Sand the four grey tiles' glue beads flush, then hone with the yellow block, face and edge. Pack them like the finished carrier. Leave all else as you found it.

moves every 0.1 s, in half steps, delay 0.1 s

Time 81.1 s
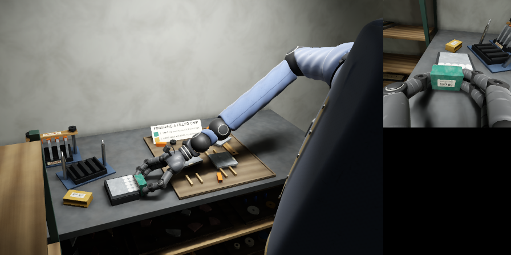C527 R465686498421548462456500590060t500457676i515539678m485539677e613581570

hold
hold
R495496497
R500496498
R524494510
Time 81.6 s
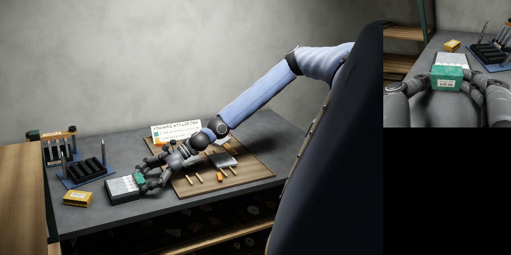C527 R464686500421548462456500590060t500457676i515539678m485539677e613580570

R552492520
R567490526
R560488523
R539492514
R517496507
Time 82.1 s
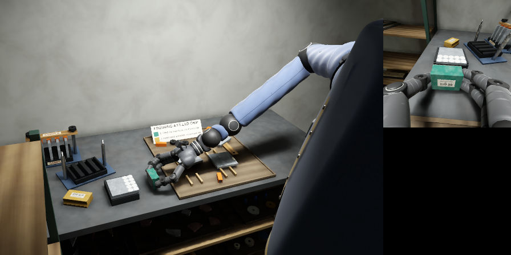C527 R477684506421548462456500590060t500457676i515539678m485539677e627576570

R504498501
hold
hold
hold
R498478502507496503500e500486502
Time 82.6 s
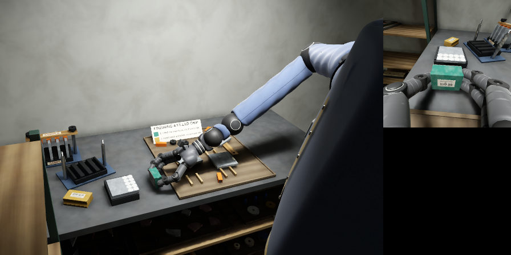C527 R478685506421548462456500590060t500457676i515539678m485539677e628576570

R491462507519490505500
R475470522548472509500
R461488534573452515500
R452496542586442519500e445468511
R453498546588438517500e435462510
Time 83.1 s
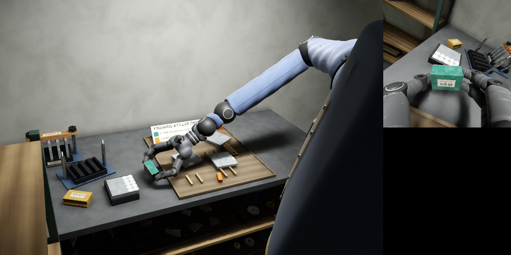C527 R469680515428559464432449552060t500457676i515539678m485539677e621569571

R453496546586434517500e431458509
R454498544581430516500
R452498544579428514500
R450496544577424514500e411454500
R452496544575420513500e404450497
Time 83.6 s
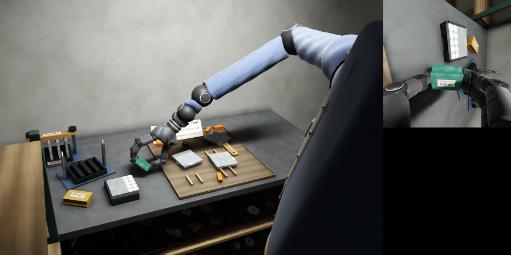C527 R456681529441574468441433456060t500457676i515539678m485539677e600558573

R452496544573418513500
R452498544569416512500e397442486
R452496544564414510500e389436479
R452498542562412509500e384440472
R454502542560410507500e390454467
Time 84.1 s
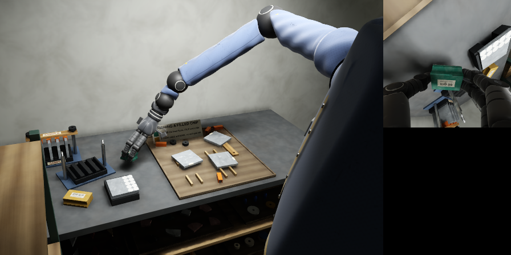C527 R445682540455585473502471404060t500457676i515539678m485539677e573542568

R459500537551416504500e415484473
R472512527541428502500e443526483
R480518517525454502500e469542493
R489526510510482500500e483552497
R494532503e494558501
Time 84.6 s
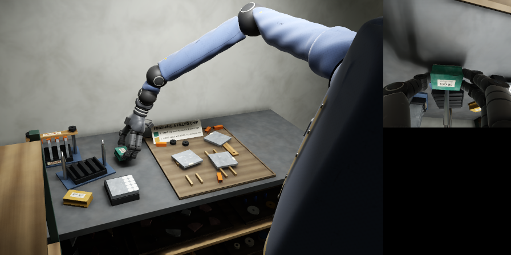C527 R437688548465591478553500415060t500457676i515539678m485539677e560545564

R500532498502500500500e498558502
R500514498e500534500
hold
R501500496
hold
